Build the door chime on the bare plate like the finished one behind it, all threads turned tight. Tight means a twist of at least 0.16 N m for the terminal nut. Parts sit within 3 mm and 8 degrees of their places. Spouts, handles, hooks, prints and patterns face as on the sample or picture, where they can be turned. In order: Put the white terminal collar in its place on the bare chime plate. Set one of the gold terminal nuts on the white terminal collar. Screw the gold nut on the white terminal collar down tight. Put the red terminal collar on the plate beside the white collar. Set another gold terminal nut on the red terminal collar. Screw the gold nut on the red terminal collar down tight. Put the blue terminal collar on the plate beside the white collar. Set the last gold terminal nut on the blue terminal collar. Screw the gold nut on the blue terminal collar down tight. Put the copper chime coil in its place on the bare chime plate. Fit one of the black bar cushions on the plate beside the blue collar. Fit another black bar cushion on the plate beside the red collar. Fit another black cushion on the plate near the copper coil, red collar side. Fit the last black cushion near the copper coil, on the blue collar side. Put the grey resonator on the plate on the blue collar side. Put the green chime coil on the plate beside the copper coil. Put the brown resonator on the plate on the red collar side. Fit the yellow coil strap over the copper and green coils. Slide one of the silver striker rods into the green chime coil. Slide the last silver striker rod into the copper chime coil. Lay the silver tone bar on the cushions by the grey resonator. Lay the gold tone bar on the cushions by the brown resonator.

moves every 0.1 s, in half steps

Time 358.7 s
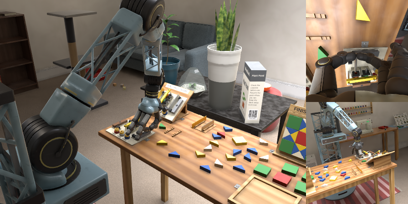C524 R492680559489599489430484431000t500486658i530601673m500509660r470610669e492530487

R500502500
R500502500
R496502500502496501500
R494502504
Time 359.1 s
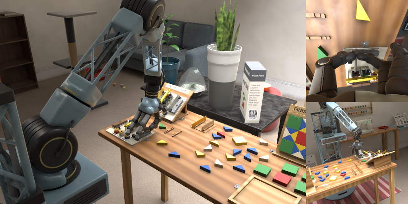C524 R491680559489599490430485430000t500486658i530601673m500509660r470610669e492530486

R492502508
R492502509
R490502509
R489502510
